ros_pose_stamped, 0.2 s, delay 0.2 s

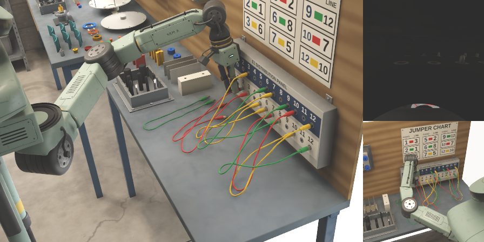R 830 66 121, 13 -16 -98, -6 -99 15, 11. Base. Camera 177 -955 829, 34 75 -56, 88 -46 -9
pose: {position: {x: 0.8301, y: 0.0660, z: 0.1207}, orientation: {x: 0.994, y: -0.026, z: 0.068, w: 0.079}}
gripper: {position: 0.0106}
base: {forward: 0.0000, left: 0.0000, turn_left: 0.000}

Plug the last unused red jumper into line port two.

pose: {position: {x: 0.8427, y: 0.0655, z: 0.1192}, orientation: {x: 0.992, y: -0.023, z: 0.096, w: 0.080}}
gripper: {position: 0.0000}
